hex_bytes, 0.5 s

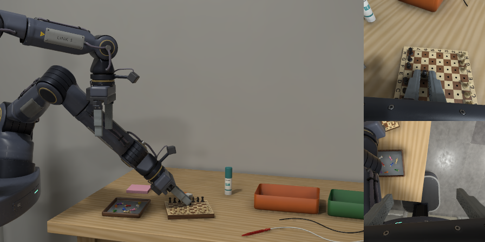R -215 259 1518, 0 100 0, -9 0 -100, 110. L 16 515 1684, 73 68 9, 11 1 -99, 13. Camera 1347, 0 15 99, 100 0 0

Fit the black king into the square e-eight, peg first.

80180380180080080000083A7FC8027F164B7F6E08
